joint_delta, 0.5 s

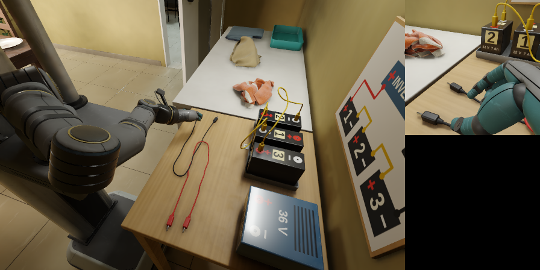R joints 29 86 60 138 3 -57 -26, 318 330 58, -4 71 -70, 99 12 7, 20, tips 13 17 105, 13 62 105, 5 36 62. Torso joints 581. Base. Camera 532 -217 545, -22 67 -71, 95 32 2

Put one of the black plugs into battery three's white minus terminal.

R480546481468485504530501m500500500 B500500500
